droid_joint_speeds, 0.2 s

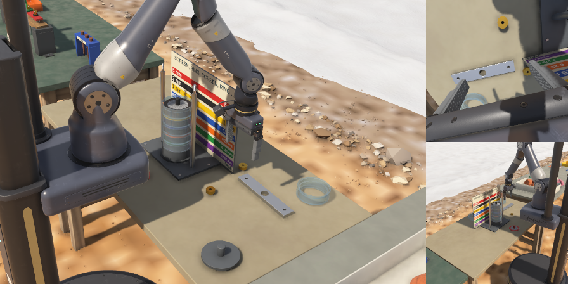R joints 16 45 98 1 37 -19, 459 -116 166, 1 1 -100, -4 100 1, 110. Torso joints 581. Base. Camera -382 -1077 975, 51 67 -53, 81 -58 5

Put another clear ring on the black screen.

[0.18, 0.54, -0.76, 0.00, 0.22, -0.17, 0.00, 0.000, 0.000, 0.000, 0.00]
